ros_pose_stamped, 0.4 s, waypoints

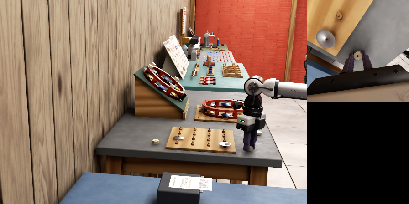R 559 287 16, 1 0 -100, -69 -73 -1, 24. Base. Camera 798 1612 490, 8 -97 -23, -100 -9 1
pose: {position: {x: 0.5590, y: 0.2870, z: 0.0160}, orientation: {x: -0.929, y: 0.371, z: -0.004, w: 0.001}}
gripper: {position: 0.0237}
base: {forward: 0.0000, left: 0.0000, turn_left: 0.000}

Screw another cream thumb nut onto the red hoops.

pose: {position: {x: 0.5582, y: 0.2828, z: 0.0686}, orientation: {x: -0.962, y: 0.272, z: -0.004, w: 0.002}}
gripper: {position: 0.0000}
base: {forward: -0.0003, left: 0.0004, turn_left: 0.000}
